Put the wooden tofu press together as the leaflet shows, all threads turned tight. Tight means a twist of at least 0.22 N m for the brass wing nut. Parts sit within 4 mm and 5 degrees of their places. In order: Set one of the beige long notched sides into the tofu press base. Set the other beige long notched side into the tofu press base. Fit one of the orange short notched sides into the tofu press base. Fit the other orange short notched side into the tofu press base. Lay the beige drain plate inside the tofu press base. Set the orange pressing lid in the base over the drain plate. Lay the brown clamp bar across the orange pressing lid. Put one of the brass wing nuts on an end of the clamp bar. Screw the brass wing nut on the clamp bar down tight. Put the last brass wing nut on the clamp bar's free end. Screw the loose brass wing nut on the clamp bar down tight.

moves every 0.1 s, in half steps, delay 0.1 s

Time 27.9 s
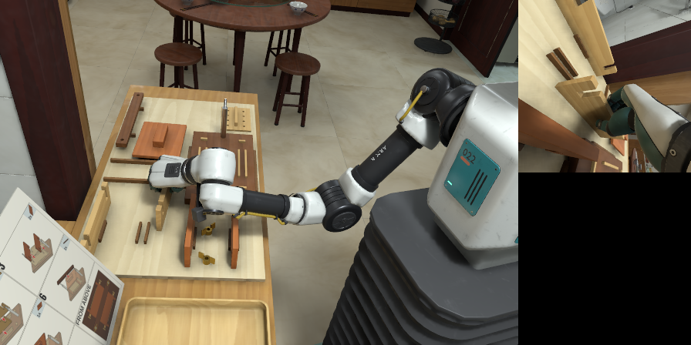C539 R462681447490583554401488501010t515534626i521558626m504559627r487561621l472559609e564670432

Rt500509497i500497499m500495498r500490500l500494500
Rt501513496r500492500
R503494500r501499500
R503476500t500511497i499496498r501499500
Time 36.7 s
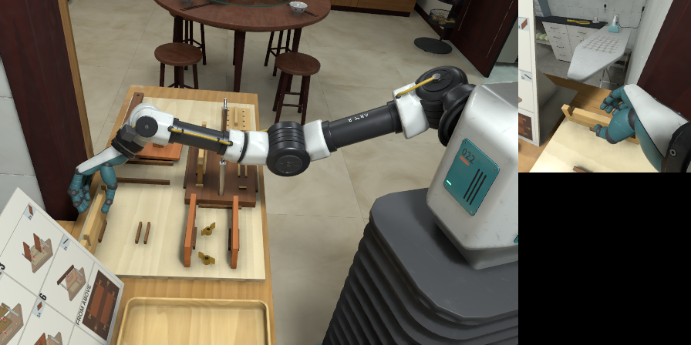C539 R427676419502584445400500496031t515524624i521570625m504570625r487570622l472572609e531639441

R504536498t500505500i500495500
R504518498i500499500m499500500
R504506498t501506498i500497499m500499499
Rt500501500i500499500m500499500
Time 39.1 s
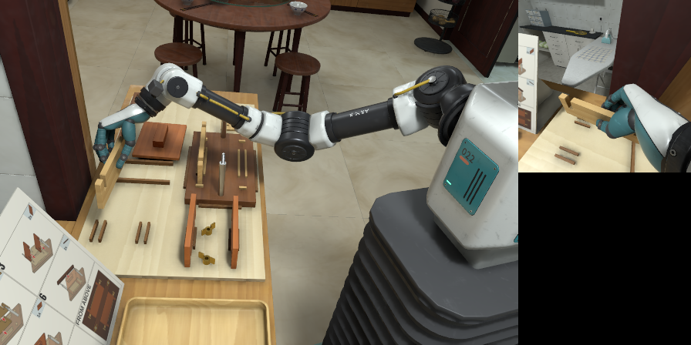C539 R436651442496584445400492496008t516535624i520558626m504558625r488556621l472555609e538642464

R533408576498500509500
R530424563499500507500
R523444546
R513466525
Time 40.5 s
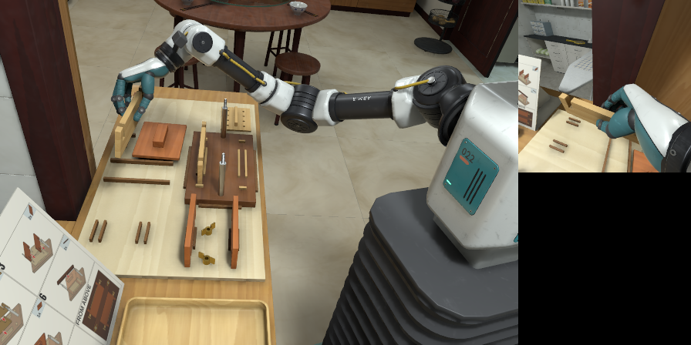C539 R442635456492583445401488496009t515534624i520558626m504557625r488556621l472554609e542635479

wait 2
Rt498507498r500501500 B497501500
B488505500
B476511500
B463518500
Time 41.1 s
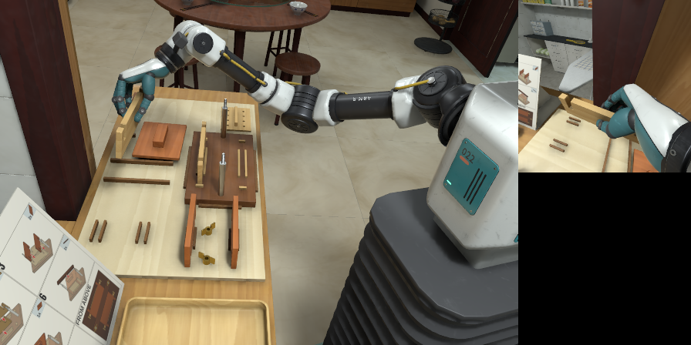C539 R444636456493583445401488496009t514534624i520558626m504557625r488557621l472554610e548635479

R517486496500500503500 B453522500
B444525500
B442526500
B442527500
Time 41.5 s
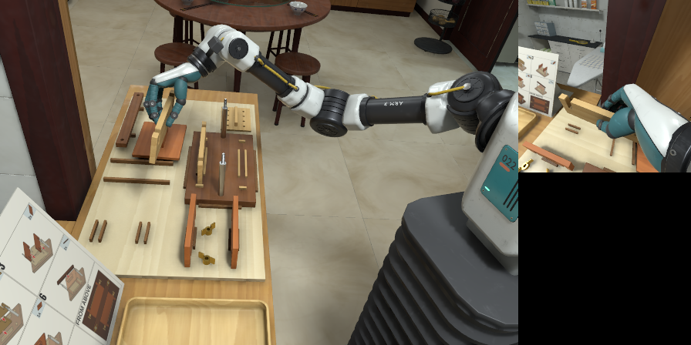C539 R468634453492583445401487495009t514534624i520558626m504557625r488557621l472554610e571635477

R494502500 B446525500
B452522500
B463517500
B474512500
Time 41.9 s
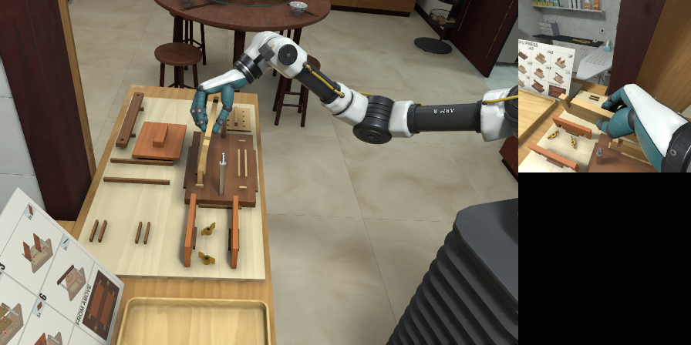C539 R489635450491583445401487496009t514534624i520558626m504557625r488557621l472554610e588635473

B487506500
hold
hold
hold
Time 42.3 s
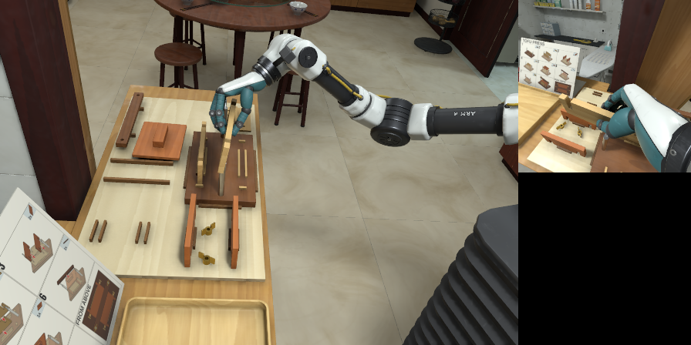C539 R496635450492583444401487496009t514534624i520558626m504557625r488557621l472554610e596635472

hold
hold
hold
hold
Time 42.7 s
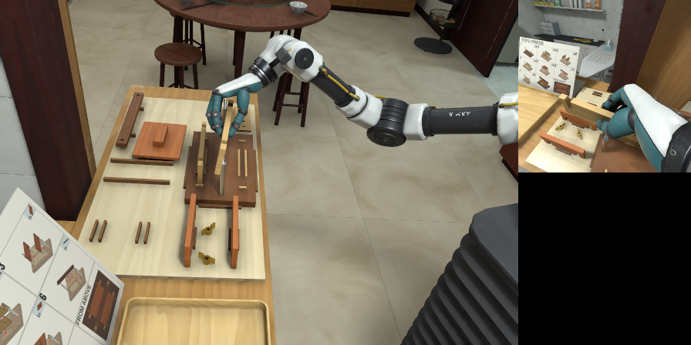C539 R496635449492583444401487496009t514534624i520558626m504557625r488557621l472554610e596635473

hold
hold
hold
R513502522500498503500
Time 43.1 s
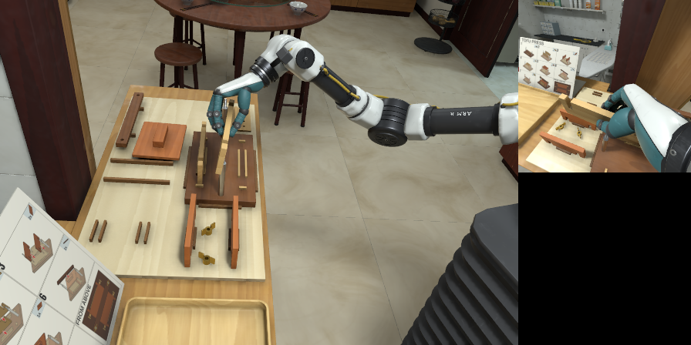C539 R496635449492583445401487496009t514534624i520558626m504557625r488557621l472554610e596635473

R522512551500496506500
R533524584499496510500
R539530599498494511500
R541534606500494513500
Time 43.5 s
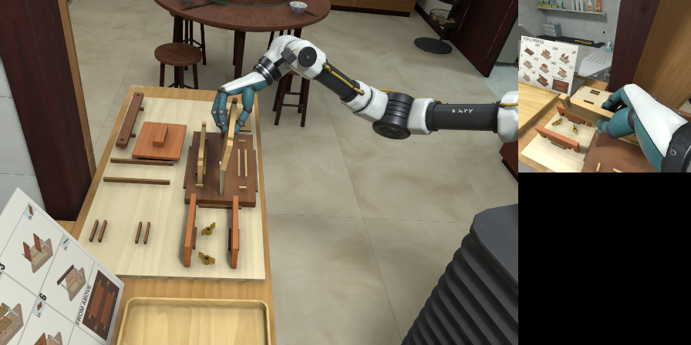C539 R500639460489582444402483493009t514534624i520558626m504557625r488557621l472554610e606631486

R541538603500494513500
R537544589499496510500
R530548573498496509500
R521556549500496506500
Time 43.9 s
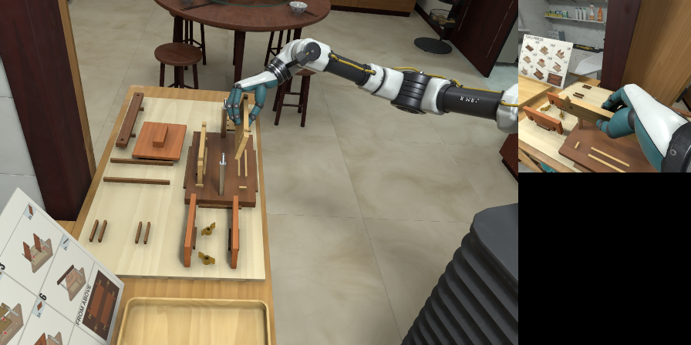C539 R506648480485581443404475490009t514534624i520558626m504557625r488557621l472554610e616623498

R514562533
R510568513t500507498m500499500l500499499
R506568505499500502500
R504564498
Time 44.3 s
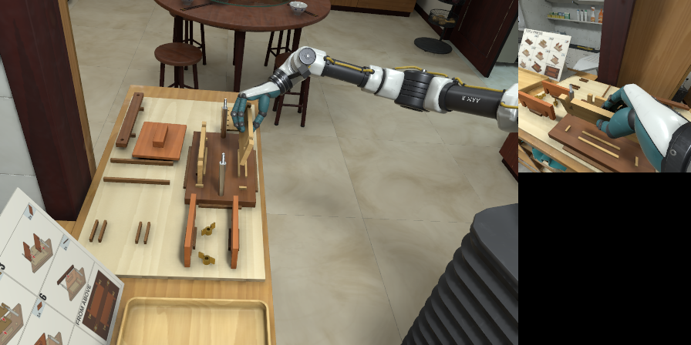C539 R508661486485581443404473488009t514534624i520558626m504558625r488557621l472554609e616627496

R503552497
R504530495
R503508497
hold
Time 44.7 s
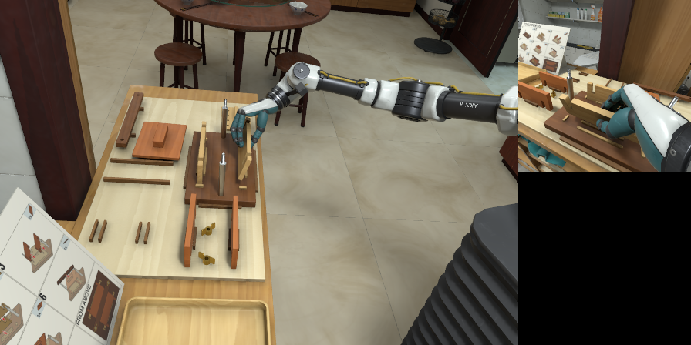C539 R508670486484580442405473489009t514534624i520558626m504558625r488557621l472554609e615631494

hold
R504496498
R505496497
R510496495500498497500
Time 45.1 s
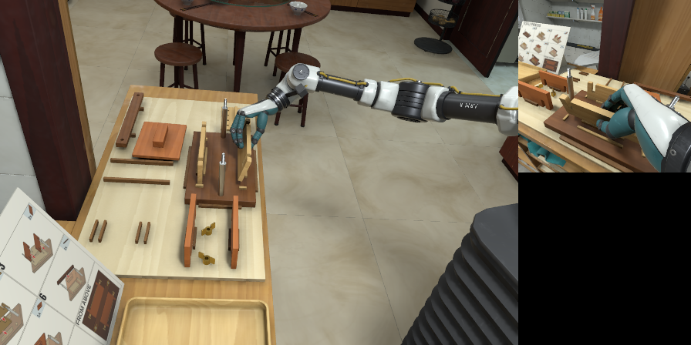C539 R508670486484580443404473488009t514534624i520558626m504558625r488557621l472554609e615631494

R510498495498498496500
R507506495
R505512497
R505512497
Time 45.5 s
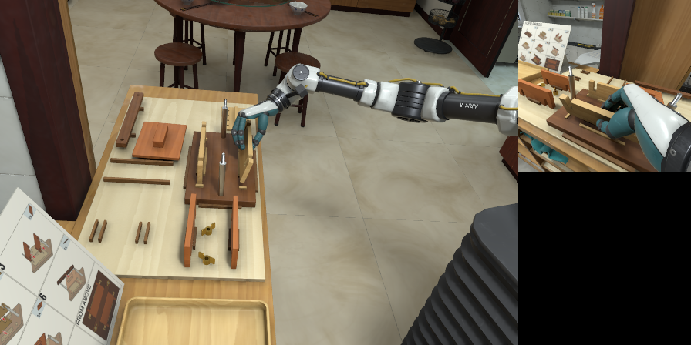C539 R509672485486580442404474488009t514534624i520558626m504558625r488557621l472554609e615631493

R507506498
R507504498
R507500498500500497500
R507498498499500492500
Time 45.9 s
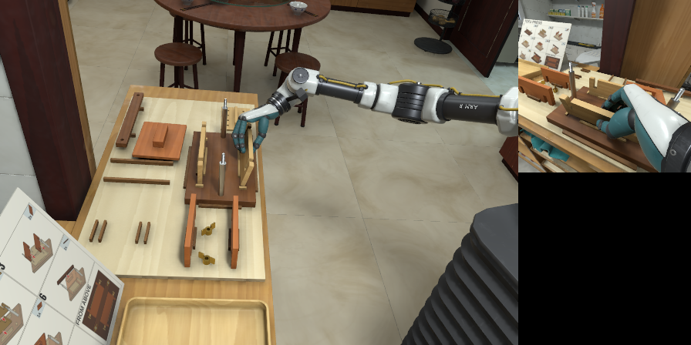C539 R510674486486580442404475488009t514534624i520558626m504558625r488557621l472554609e615632493

R500496500499500483500
R490498502499500473500
R482498506500500469500
R482498506501500472500
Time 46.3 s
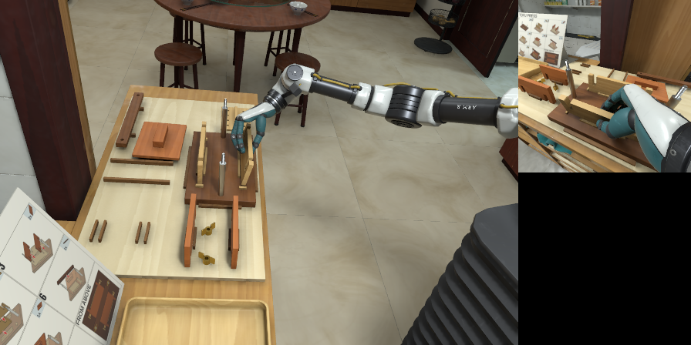C539 R509674486497581441402487488009t514534624i520557625m504558625r488557621l472554609e610632489

R490496499503498479500
R500498494505498488500
R505500494507500495500
R508500494
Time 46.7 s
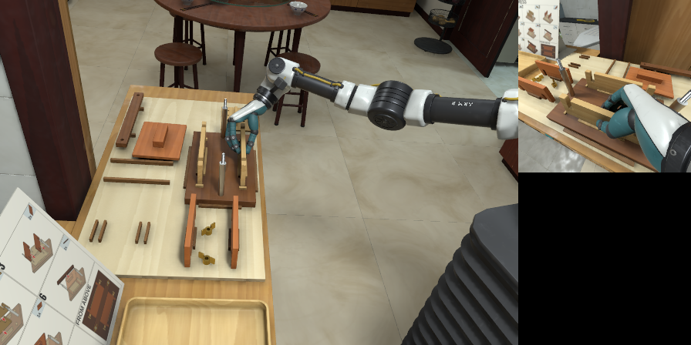C539 R507675487508581443401500487009t515534624i520558625m504557625r488557621l472553609e596627479

R507498492504500501500
hold
hold
R505496494
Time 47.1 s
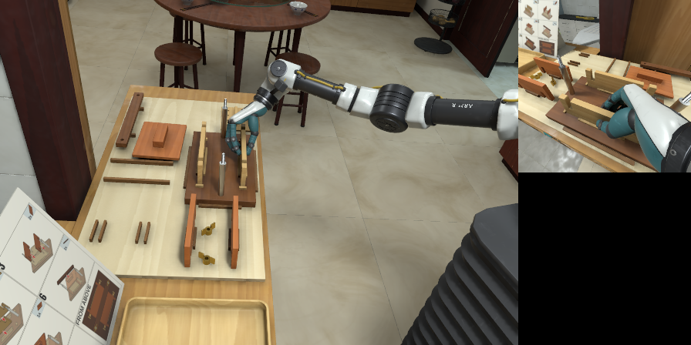C539 R507676486508583444401500487009t515534624i520558625m504557625r488557621l472554609e598629479

hold
hold
Rt500506499i500496499
R505496497t500503500i500498500
Rt500499500i500501500m500501500r500501500l500501500
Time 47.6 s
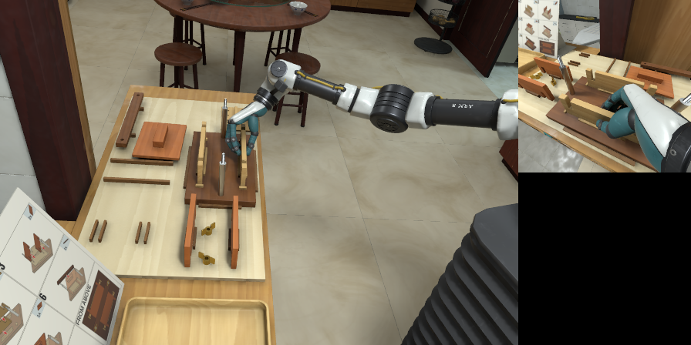C539 R507676486507583444401500487009t515534625i520558626m504557625r488557621l472554609e598629479

Rt500497500i500503500m500503500r500503500l500503500
Rt500495499i500505499m500505500r500505500l500505500
Rt500495500i500506500m500506500r500506500l501508500
Rt500498500r500505500l500509500
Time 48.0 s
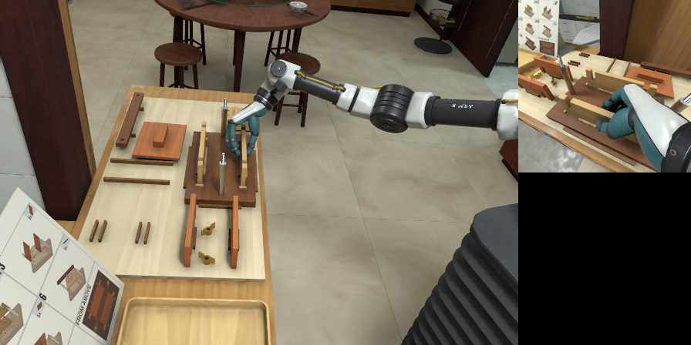C539 R507676486508582444401500487016t515530624i520561625m504561625r488561621l472557609e598629479

Rl500508500
hold
R505472497
R505446497t500498500i500502500m500503500r500503500l500503500
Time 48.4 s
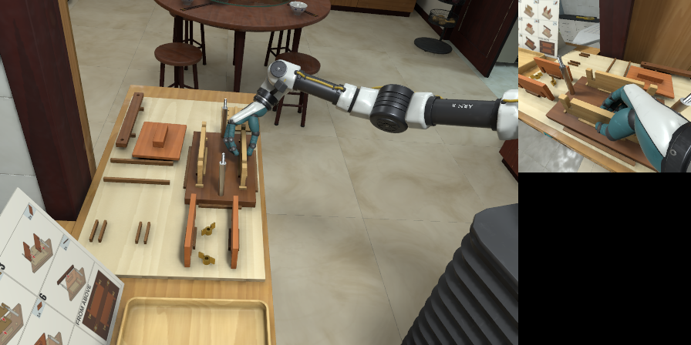C539 R507676486508582444401500487021t515529625i520565626m504564625r487565621l472566609e598629480

R509428489504502501500t500494500i500506500m500506500r500506500l500507500
R515430473511502502500
R520438462517502502500
R524456447523500501500
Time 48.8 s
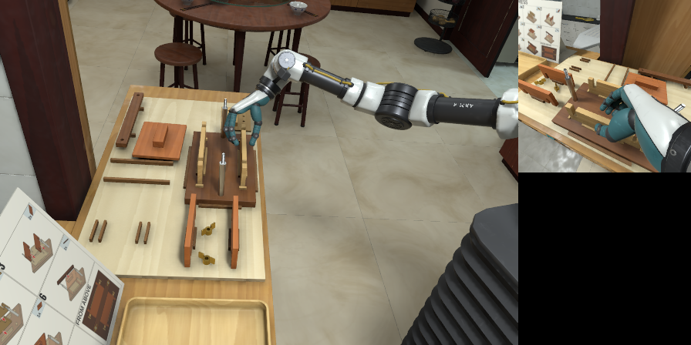C539 R508664483506585448401500488031t514524625i521570626m504570625r487570621l472573609e606630487

R528480434527502502500
R532500420534502503500
R534506411537502503500
R532506404541500504500
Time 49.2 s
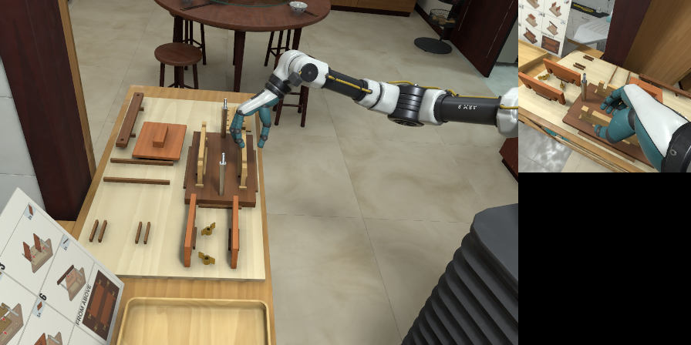C539 R513661471505594467401501490033t514523625i521571626m504570625r487571621l472573609e615635491

R527504404541500504500
R517504404543502505500
R505506405543502502500
R495508404543502502500
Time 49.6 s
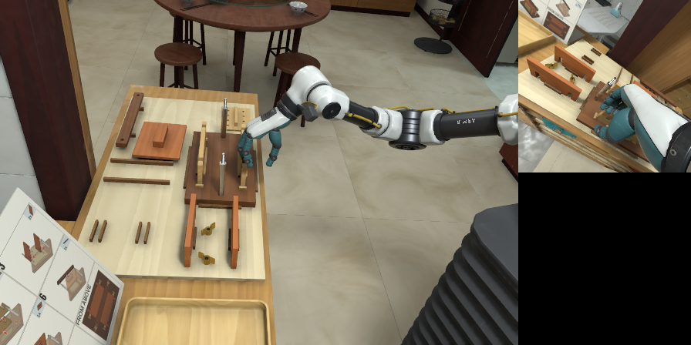C539 R518663456502600491400501491033t514523625i521571626m504570625r487571621l472573609e613648479

R487508405543502502500
R480510404546502502500
R473510406546502502500
R467510406546502502500
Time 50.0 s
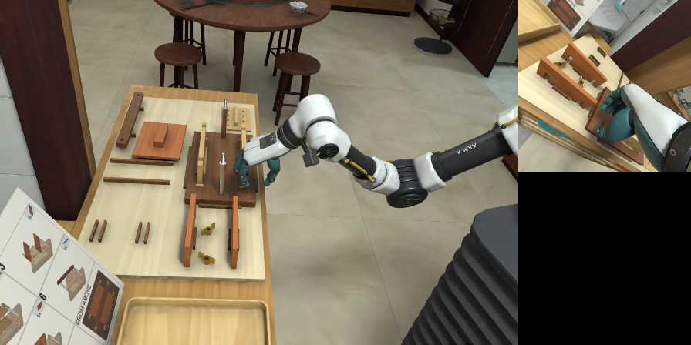C539 R514665437499598522400501494033t515523625i520571626m504570625r487571621l472573609e604661432

R463510408546502502500
R465508415543500502500
R472506428534498503500
R482504453523498501500
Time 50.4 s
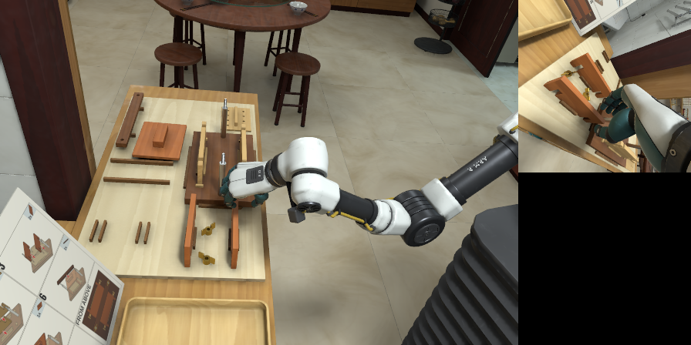C539 R507667421499587549400501496033t515523625i520571626m504570625r487571621l472573609e602657409

R493500478511500502500
hold
R501496498
hold
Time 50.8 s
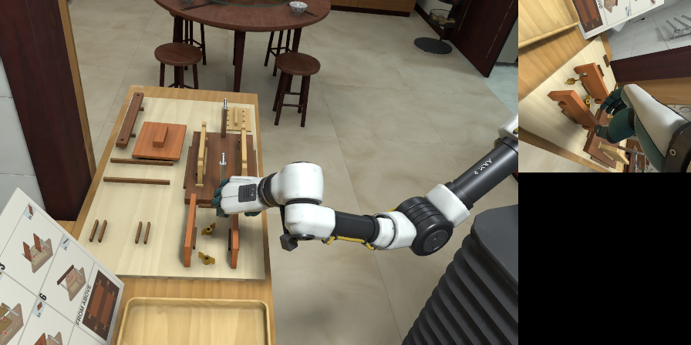C539 R505667418498584555400500496033t515523625i520571626m504570625r487571621l472573609e602655406

R503500497
R503514500
R502532501
R500546503
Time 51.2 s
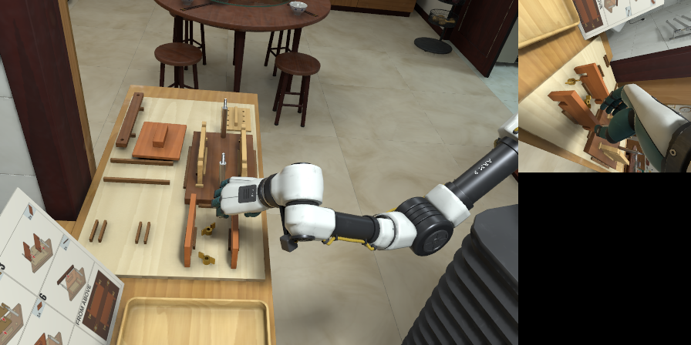C539 R505669417498584555400500496033t515523625i520571626m504570625r487571621l472573609e603656406

R502552501t500506500i501494500m500495500r500496500l500495501
R503546500r500495500
R503536500i500495500m500495500l500495500
R501518498t501506499i500497499m500499500r500497500l500497500
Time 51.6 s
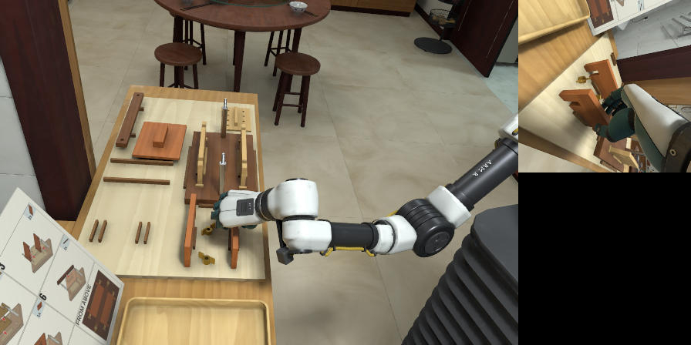C539 R505679418498584555400500496023t515528625i521565626m504566625r487567621l472569610e605659408

R503506500t500501500i500499500m500499500
hold
Rt500503500i500496500m500495500r500496500l500495500
Rt500505500i500494500m500495500r500495500l500494500
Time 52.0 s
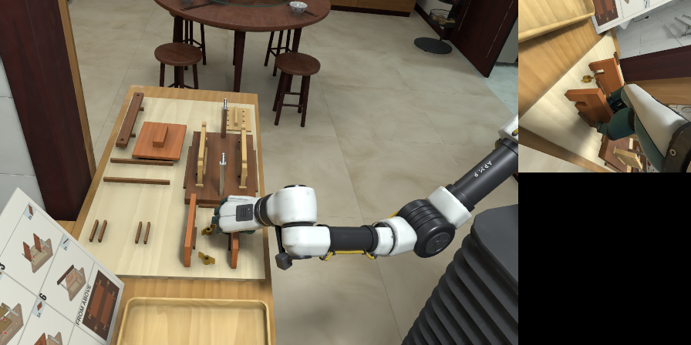C539 R505681418498584555400500496020t515530625i521564626m504565625r488565621l472567609e605659408

R503496497i500494500m500495500l500494500
Rt500505500i500495500m500494500r500495500l500494500
Rt500500499i500498500m500495500r500495500l500494500
Rt500501499i500498499m500499499r500494500l500494500
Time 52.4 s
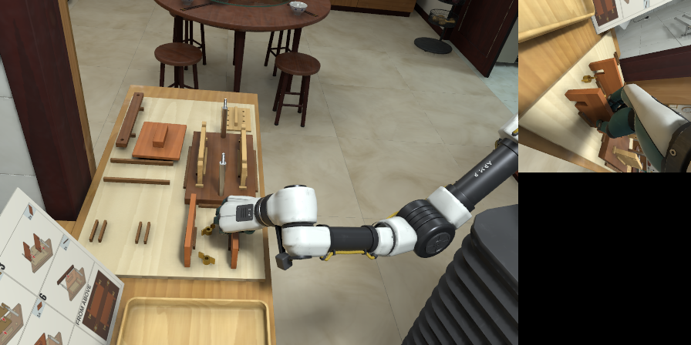C539 R505681418498584555400500496010t515534625i521559626m504559626r488560621l472560609e605659408

Rt501507498i500496499r500494500
Rt501511497m500500499r500498500
R501492498m500499500
R501472498r500498499
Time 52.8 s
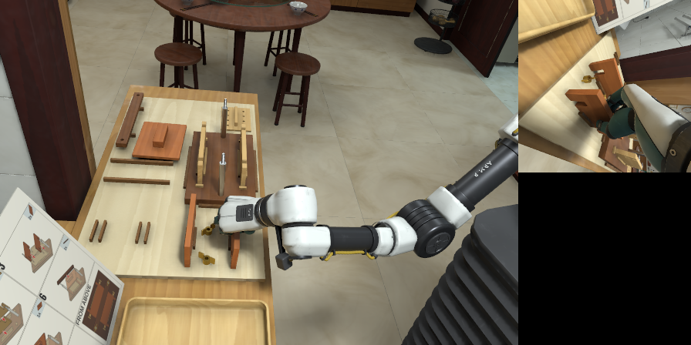C539 R505681418498584555400500496009t515534624i522557626m504558625r487556622l472554609e605659408

R501446498t501509498i499496498
R501414498
R504396498t500508498r501497499
R504380498i500494498
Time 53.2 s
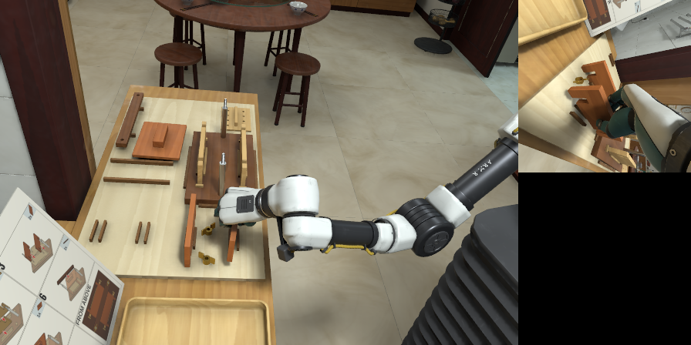C539 R505673418498584555400500496009t516535624i521558626m504558625r487555622l472554609e604657407

R504380498
R501380498
R501384498
R504402498
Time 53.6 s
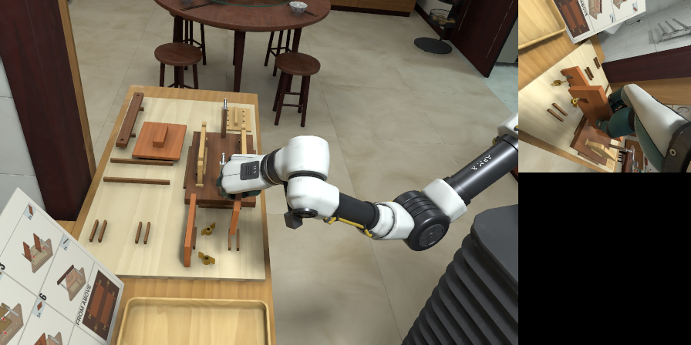C539 R505648418497584555400500496008t516535624i522558626m504558625r488555622l472554609e595646403

R504426498
R504456498
hold
hold
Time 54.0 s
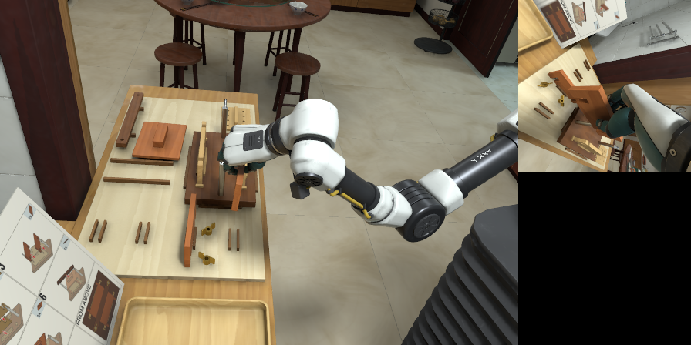C539 R505635418498584555400500496008t516535624i522558626m504558625r488555622l472554609e591641402

R501496498
Rt498507498m500498499
B501497500
B506487500
B514472500
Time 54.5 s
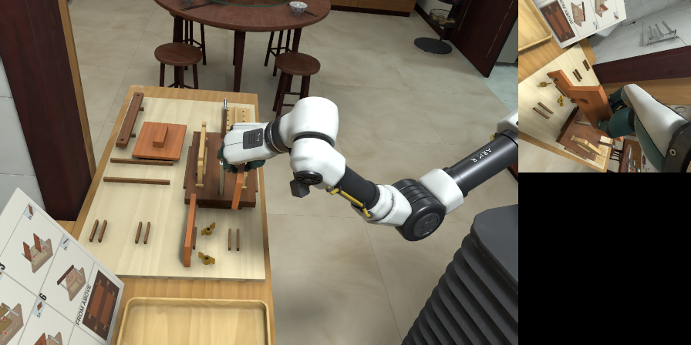C539 R505635418498584555400500496008t515535625i521558626m504557625r488555622l472554609e590641404

B520460500
B522455500
B521456500
B517466500
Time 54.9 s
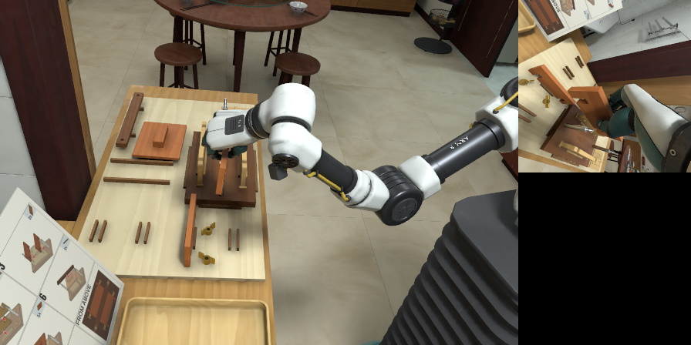C539 R492636432498584555400500496008t515535625i521558626m504557625r488555622l472554609e577641418

B510481500
hold
hold
hold
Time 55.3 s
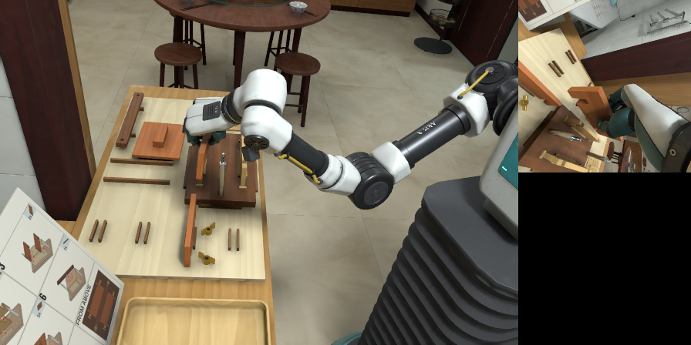C539 R487635437498584555400500496008t515535625i521558626m504557625r488555622l472554609e574641420

hold
hold
hold
hold
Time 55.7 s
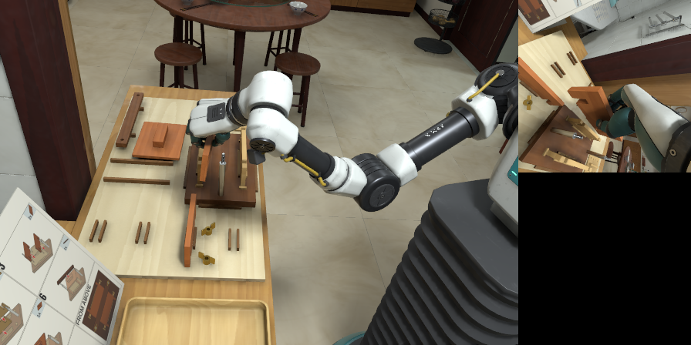C539 R487635437498584555400500496008t515535625i521558626m504557625r488555622l472554609e573641422

hold
hold
hold
R503496500500498500500
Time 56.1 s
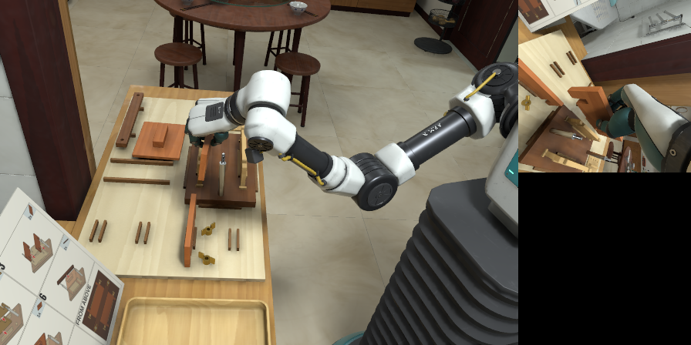C539 R487635437498584555400500496008t515535625i521558626m504557625r488555622l472554609e573641421

R505498507500490500500
R508498512500480500500
R511498518501470498500
R513496522501462498500
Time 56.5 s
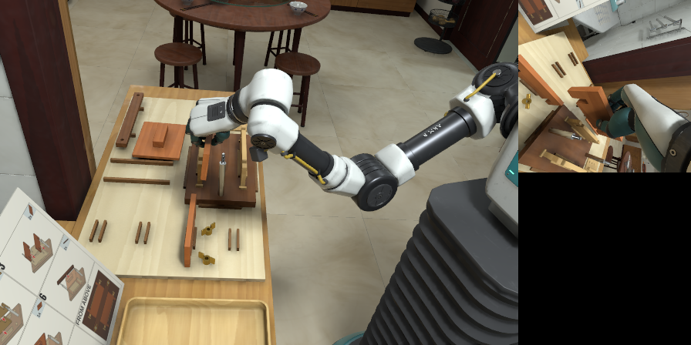C539 R487636438493584554401500487008t515535625i521558626m504557625r488555622l472554609e574644424

R516496524501458498500
R515498526501458498500t498507498i499495499r500497499
R515500526501458498500
R513500525501458498500
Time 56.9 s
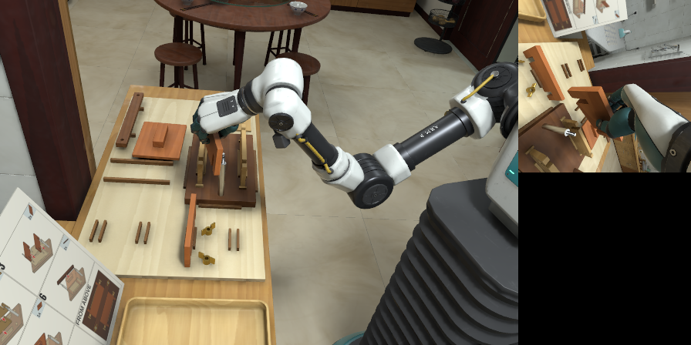C539 R489636443479583551408502460009t515534625i521558626m504557625r487554622l472554609e575649434

R515498526501458498500
R515498526501458498500
R515498526501458498500
R515500526501458498500
